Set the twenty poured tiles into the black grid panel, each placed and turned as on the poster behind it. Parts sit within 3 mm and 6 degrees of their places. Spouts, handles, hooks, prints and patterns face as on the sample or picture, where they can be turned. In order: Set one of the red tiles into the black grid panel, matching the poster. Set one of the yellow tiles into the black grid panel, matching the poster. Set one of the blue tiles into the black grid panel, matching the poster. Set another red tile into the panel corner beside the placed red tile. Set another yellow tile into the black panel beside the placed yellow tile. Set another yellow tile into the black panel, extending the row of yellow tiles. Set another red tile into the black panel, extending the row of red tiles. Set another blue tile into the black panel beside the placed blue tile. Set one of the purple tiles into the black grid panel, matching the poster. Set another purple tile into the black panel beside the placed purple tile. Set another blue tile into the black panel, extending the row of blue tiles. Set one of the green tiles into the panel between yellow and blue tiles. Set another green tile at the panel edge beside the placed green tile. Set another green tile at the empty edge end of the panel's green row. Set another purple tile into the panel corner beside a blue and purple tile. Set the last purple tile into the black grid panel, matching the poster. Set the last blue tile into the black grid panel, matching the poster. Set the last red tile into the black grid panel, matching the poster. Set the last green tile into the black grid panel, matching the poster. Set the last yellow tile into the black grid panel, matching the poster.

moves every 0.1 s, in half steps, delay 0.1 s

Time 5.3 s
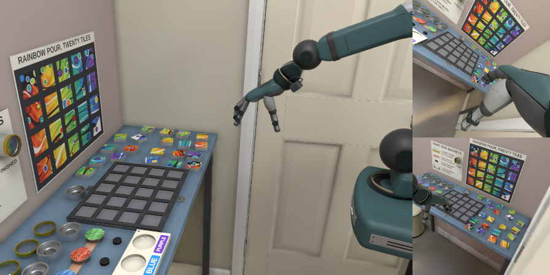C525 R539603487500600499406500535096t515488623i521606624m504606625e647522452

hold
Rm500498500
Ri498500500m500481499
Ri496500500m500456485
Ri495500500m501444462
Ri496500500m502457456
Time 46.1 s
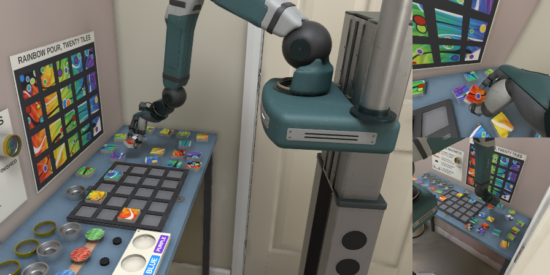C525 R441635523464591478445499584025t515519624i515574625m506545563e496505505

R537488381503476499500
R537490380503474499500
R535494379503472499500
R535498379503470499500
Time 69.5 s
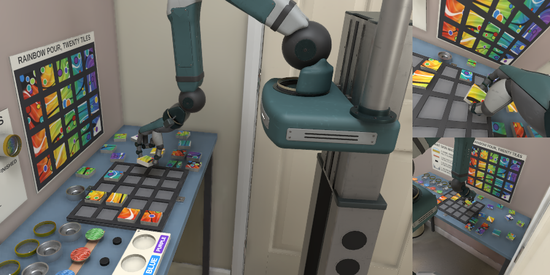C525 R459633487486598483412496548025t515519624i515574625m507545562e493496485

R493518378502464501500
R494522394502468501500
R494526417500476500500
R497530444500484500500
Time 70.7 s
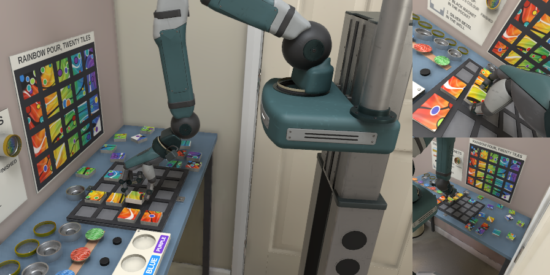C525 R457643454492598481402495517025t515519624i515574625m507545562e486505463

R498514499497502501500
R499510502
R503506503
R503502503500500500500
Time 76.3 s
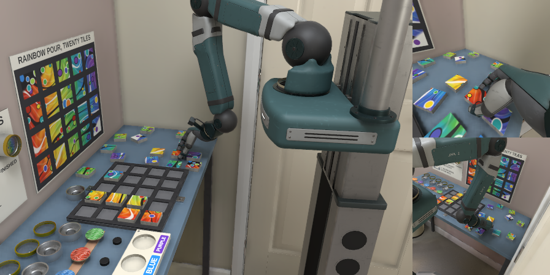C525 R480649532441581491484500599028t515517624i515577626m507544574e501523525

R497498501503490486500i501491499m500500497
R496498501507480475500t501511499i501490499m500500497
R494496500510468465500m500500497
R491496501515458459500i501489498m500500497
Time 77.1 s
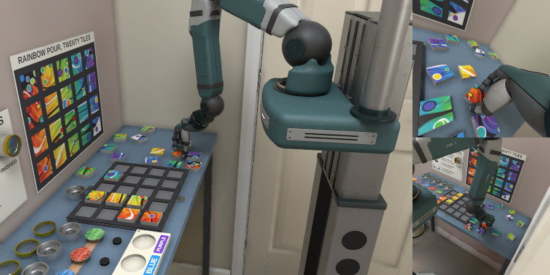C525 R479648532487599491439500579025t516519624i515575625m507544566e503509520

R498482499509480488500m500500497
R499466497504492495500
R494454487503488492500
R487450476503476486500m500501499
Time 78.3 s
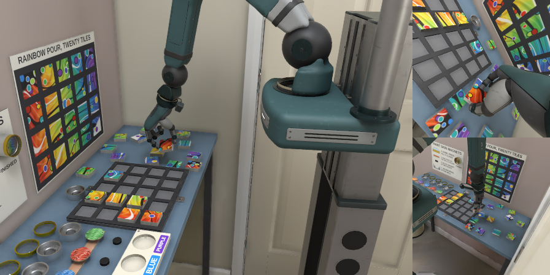C525 R469630510534592521407537492026t515519624i515575625m507545563e504488495

R472494430504424472500
R474496431501422473500
R476498432501422473500
R478498432499422472500
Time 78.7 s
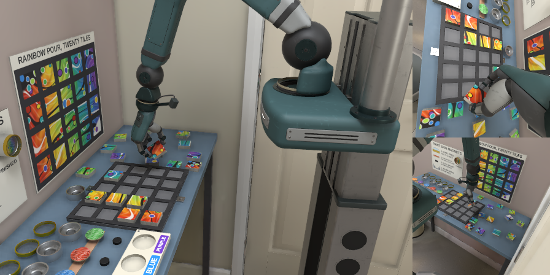C525 R463629495533582547442556441026t515519624i515575625m507545563e497490482

R479500435497424473500
R479500435496424475500
R480500437494422475500
R479502439493424472500
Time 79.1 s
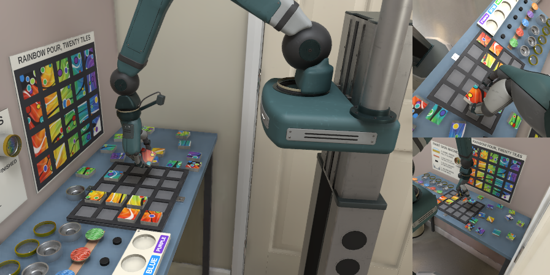C525 R458628482519579558488561422026t515519624i515575625m507545563e494493474

R479504439491424471500
R477504441487424472500
R477504441485426471500
R477506441483426470500
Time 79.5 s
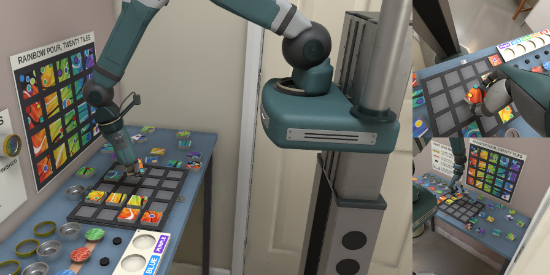C525 R452629467500582557552548430026t515519624i515575625m507545563e487503461

R475510440480428467500
R473512439478430467500
R471516439476432466500
R471520440474436465500
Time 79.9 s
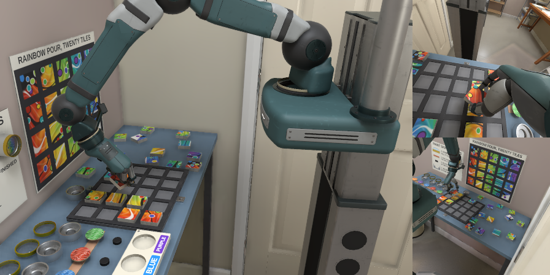C525 R446631455495590543587525458026t515519624i515575625m507545563e484513454

R473528446474444467500
R477532453476454472500
R484536467483468481500
R490534480489482490500
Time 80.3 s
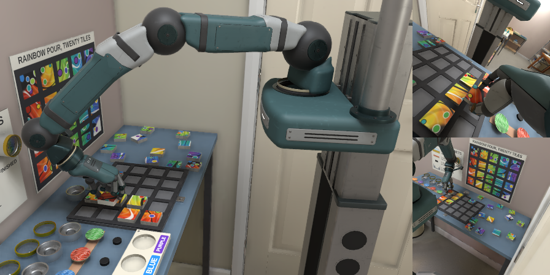C525 R441638443503597526600498494025t515519624i515575625m507545563e480534447

R495522492495492496500
R499508497498498499500
hold
hold
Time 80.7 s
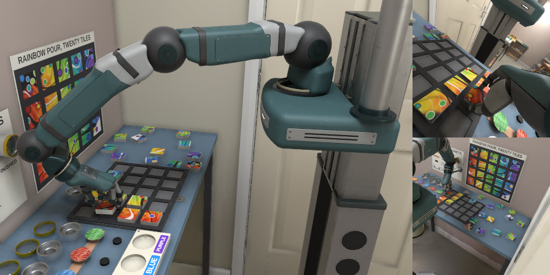C525 R441642441505597523600495500025t515519624i515575625m507545563e480543445

R499508497504504501500
R499516497506506500500
R501518498
R500514500
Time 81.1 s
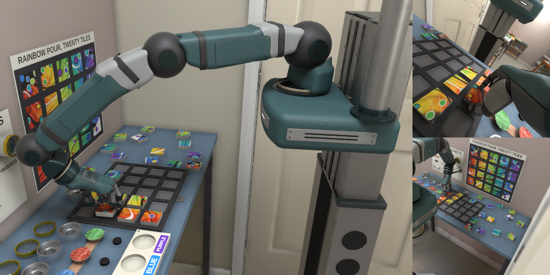C525 R441644441506597525600495497025t515519624i515575625m507545563e480546445

R497508501
R497504503
R499502504
R499502504499502502500
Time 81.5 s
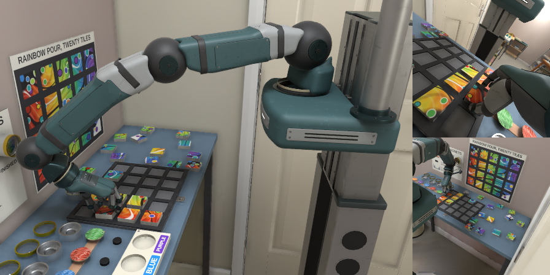C525 R440646441506597525600495497025t515519624i515575625m507545563e480549446

R499504504498502506500
R502504501497500509500
hold
R500502500499500502500
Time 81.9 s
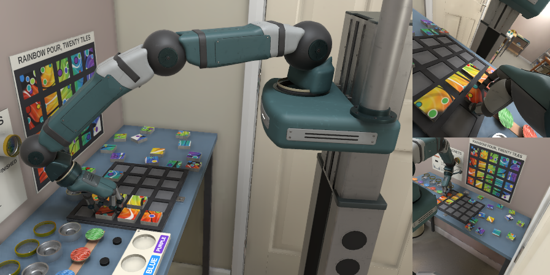C525 R440646441501597524600500497025t515519624i515575625m507545563e480545446

hold
hold
R500500500t501507499i501493499
R502498501t500502500i500498500
Rt500499500i500501500
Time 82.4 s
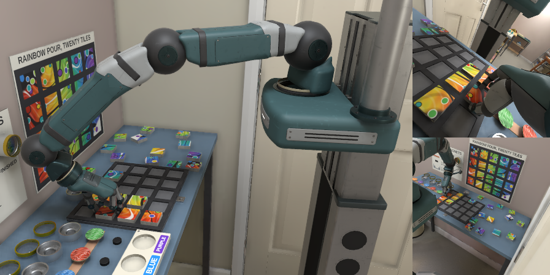C525 R440646441501597524600500497025t515519624i515575625m507545563e480544446

Rt500498500i500503500
Ri500502500
Rt500499500
hold
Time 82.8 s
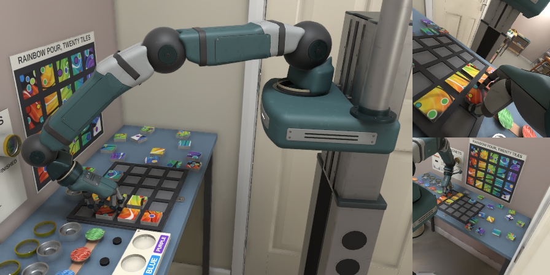C525 R440646441501597524600500497029t515517624i515577625m507545563e480544446

R500496500
R500482500
R499468504501502503500t500499500m500499503
R496456518503510510500m500499507
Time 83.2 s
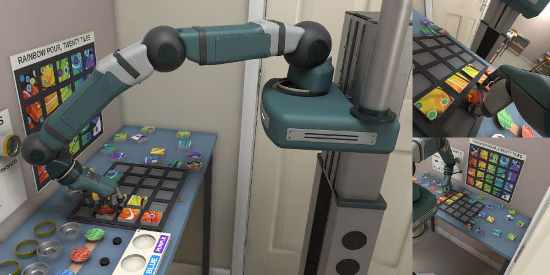C525 R440644441501597524600500497029t515517624i515578625m507545563e480542446

R493452536507522517500m500498507
R488454557511540529500t500499500m500499507
R484464573514552537500m500500505
R481472580515560542500
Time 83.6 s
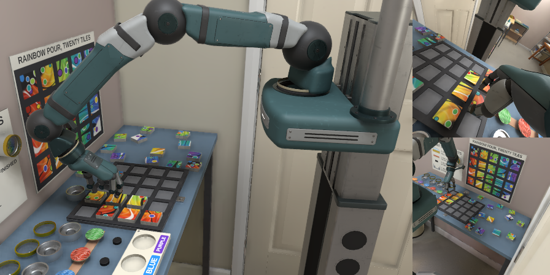C525 R438635449492595529597514480029t515516624i515578625m507543570e481526451

R479480582513562541500i500501500
R479486582511564540500
R479490582509566539500
R477492581507566541500
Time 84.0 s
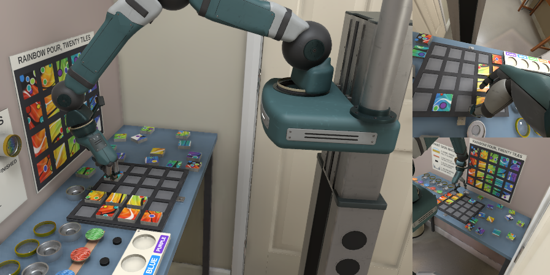C525 R434630467481587545569544443030t515516624i515578625m507544574e484510462

R477496581505566540500
R476498583503566539500
R474500582500566540500
R474502584498566540500
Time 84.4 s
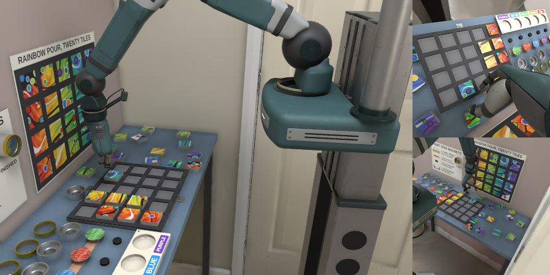C525 R429629486483579558518561423030t515516624i515578625m507544574e487503473

R475504587496564541500
R475506587495564543500
R475508587493564544500
R476512589491562543500
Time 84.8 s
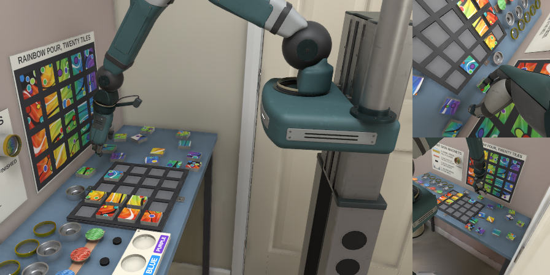C525 R423629505490577563461555427030t515516624i515578625m507544574e489502483

R476516589488558545500
R476520589487556546500
R477526587487552546500
R480534578487544542500
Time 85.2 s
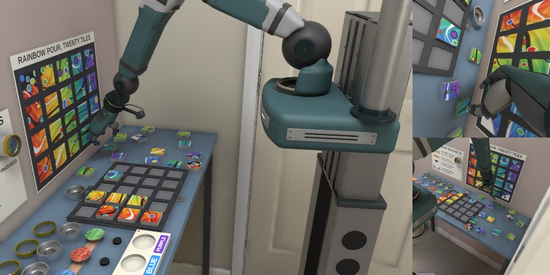C525 R419633524492579560418529451030t515516624i515578625m507544574e489507493

R486540561489534536500
R492542540493522525500
R494536521497512514500
R497522508
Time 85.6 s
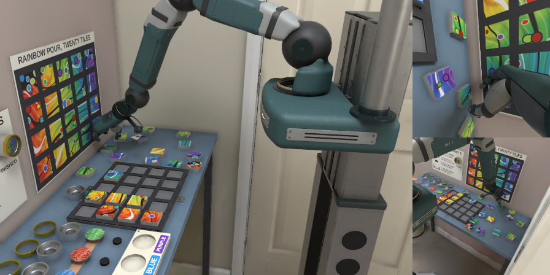C525 R415642538487582556403501476030t515516624i515578625m507544574e487519502

R499508502
hold
hold
R499512497t500497500i500502500
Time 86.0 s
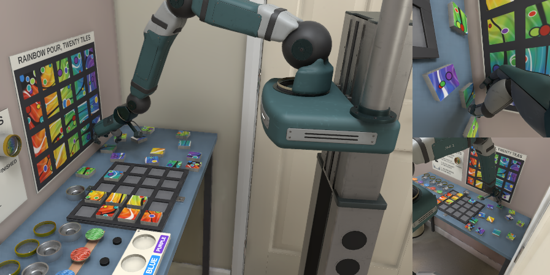C525 R415643539486581556403500477030t515516624i515578625m507544574e487520502

R499524497502498501500
R500526500
R500522500
R500512500
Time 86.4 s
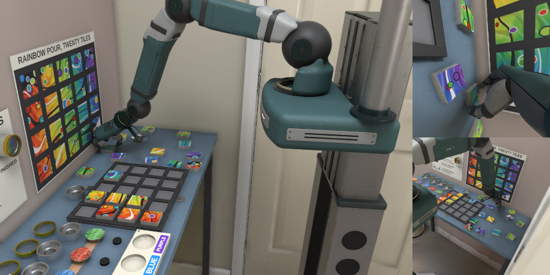C525 R415648539486581557403500476033t515513624i515580625m507544574e486524502

hold
hold
Rt500506500i500495500
hold
Ri500495500
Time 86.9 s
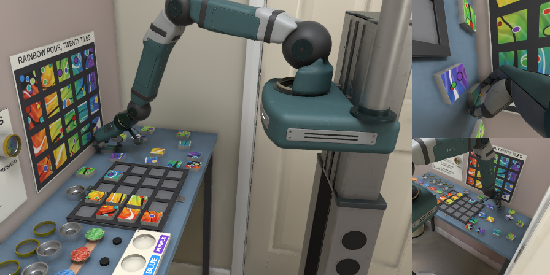C525 R415649538486581557403500476033t515514624i515580625m507544574e486525502

Rt500499500i501500500
Rt501503500i501496500
Rt501507499i501492499m500500497
R500500500498502499500t501511499i501490499
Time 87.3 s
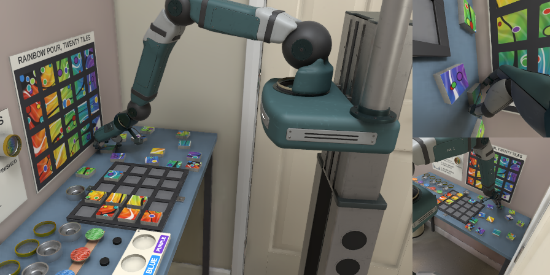C525 R415649538486581557403500476029t515516624i515577625m507544574e486525502

R502498501486512497500m500500497
R506498502472522494500t501511499i501490499m500500497
R509498503462534495500m500500497
R511496504455546496500i501489498m500500497
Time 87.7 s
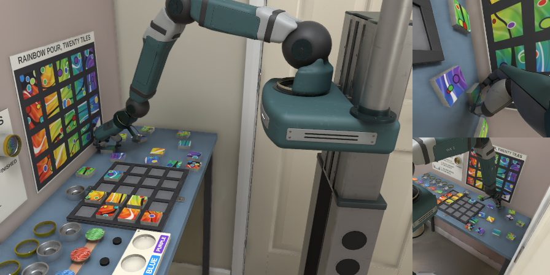C525 R415649538492587549401500484026t515518624i516575625m507544570e487524503

R511496506453552500500m500500497
R509498505456554505500
R509500505460556511500t501511498m500500497
R509500505461558514500
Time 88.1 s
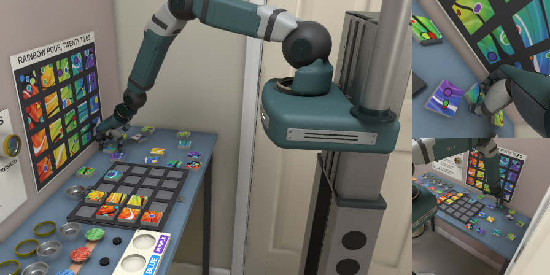C525 R418648538504599514404500527026t515518624i516574625m507544566e488522506

R509500505464558517500
R509500505467556522500m500501498
R509502505467556526500
R511502504468554529500
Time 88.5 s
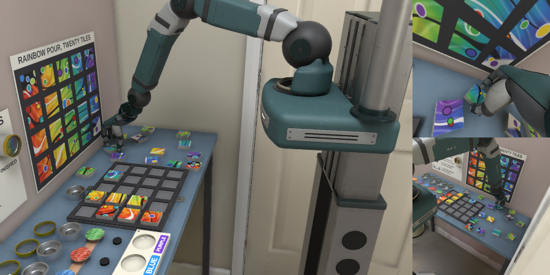C525 R419648538492599491420499560025t515519624i516575625m507544564e489522507

R511504504471552534500
R509504503473548539500
R508506501478538537500
R506504500483528528500t502510499i500490499
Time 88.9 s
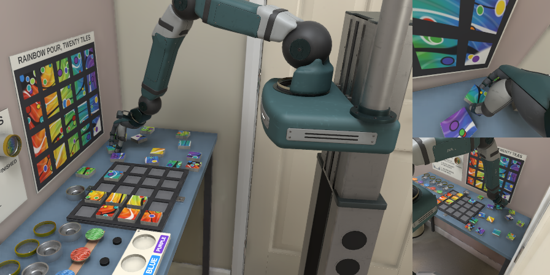C525 R420649538461590478449500586025t515519624i516575625m507545563e490523509

R504502499492514516500
R500502500497504508500
R500502500
R500500500500500500500
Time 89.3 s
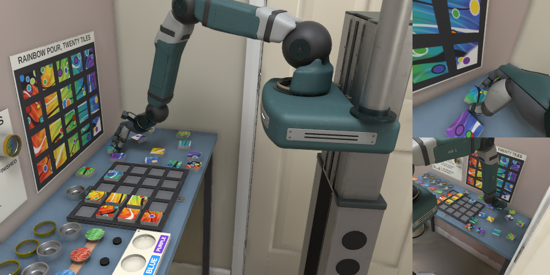C525 R421649538446581477461500592025t516519624i515575625m507545563e490526510

Rt501507499i501492499
Rt500502500i500497500
Rt500499500i500501500
Rt500497500i500503500
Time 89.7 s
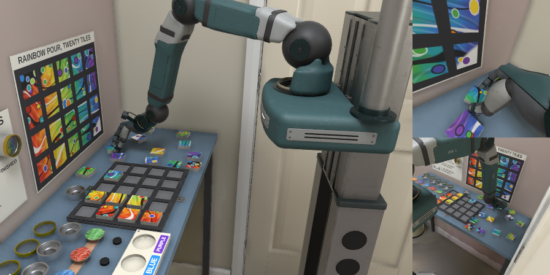C525 R421649538446581477461500592026t516519625i515575626m507545563e490526510

Rt500496500i500505500
hold
Ri500502500m500499502
Rm500499505
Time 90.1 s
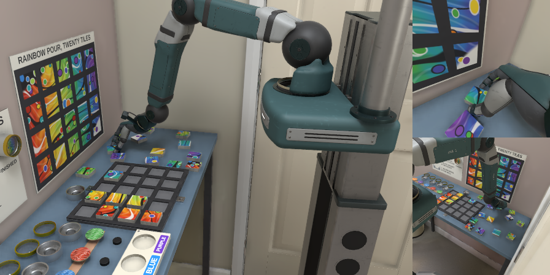C525 R421649538446581477461500592031t516515625i515579626m507545563e490526510

R500498500m500500506
R500486500m500500506
R500474500501498498500m500500506
R498472499507488488500
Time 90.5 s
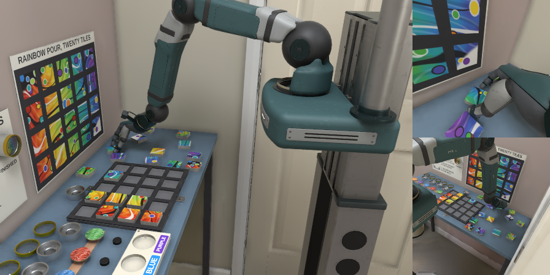C525 R421648538446581477461500592032t516514625i515580626m507544569e490524510

R494476500514476473500m500500503
R490484498522462463500
R488486498528450459500
R489490496533442461500m500500501
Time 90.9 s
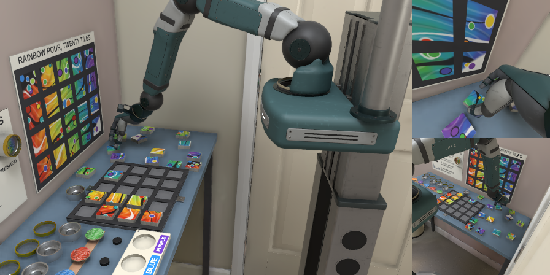C525 R420643538465591479446499584032t516514625i515580626m507544573e491518508

R491492495536438464500
R494496494538436471500
R495498492540434476500
R495500490545434482500
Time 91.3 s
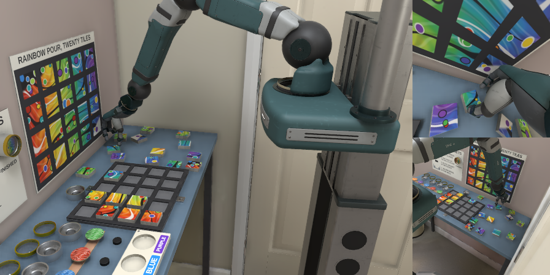C525 R420642538497600496414499551032t516514625i515580626m507544574e491516506

R497502490545436487500
R501504492543444492500
R501506492539454497500
R503508492530466500500
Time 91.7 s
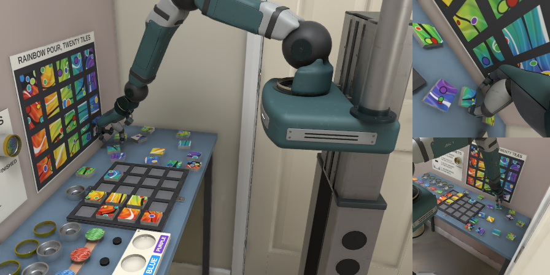C525 R419642538501594533400500503032t516514625i515580626m507544574e489516503

R502508494523478502500
R501506498512488502500
hold
hold
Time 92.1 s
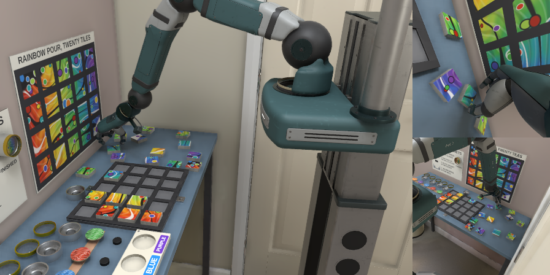C525 R419643537494589546401500488032t516514625i515580626m507544574e488517502

hold
R502512501500500500500
R502524501
R500526500
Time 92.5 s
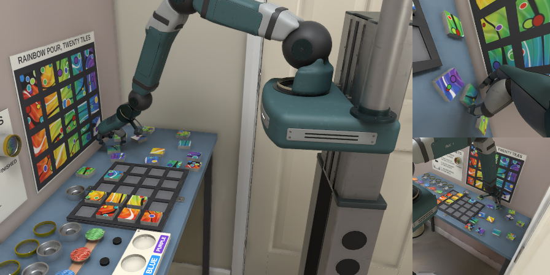C525 R420645537494589546401500488032t516514625i515580626m507544574e488518503

R500522500
R500512500
hold
hold
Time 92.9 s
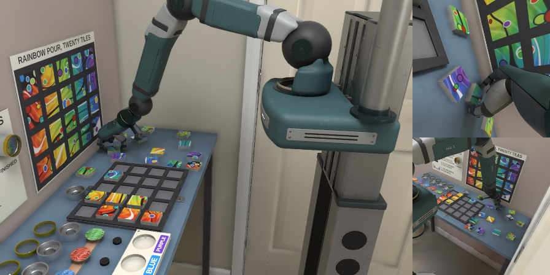C525 R419649537494589546401500488032t516514625i515580626m507544574e487522503

Rt499505500i500495500
hold
Rt500505500i501495500
Rt500500499i500498500
Rt501504499i501494499m500500499
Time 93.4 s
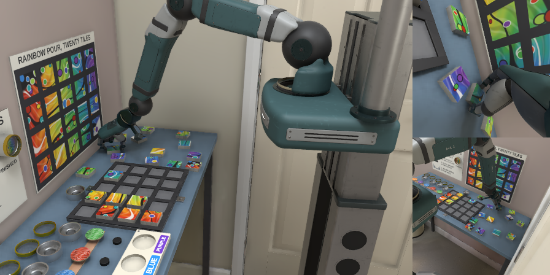C525 R419649537494589546401500488027t515518625i515576626m507544574e487522503

Rt501508499i501491499m500500497
Rt501511499i501489498
R499498502490510498500m500500497
R499498504475524497500t500511498i501489498m500500497
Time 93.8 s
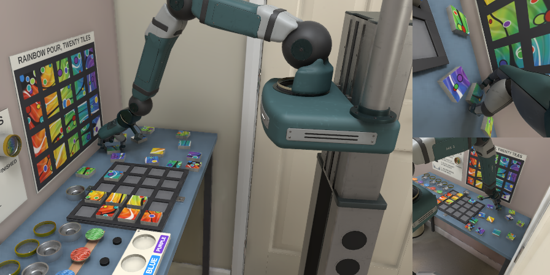C525 R419649537495589545401500489026t516518624i515575625m507544572e487522503

R497498508466538500500m500500497
R497498508461548503500m500500497
R499498508459552507500m500500497
R501498509461554509500
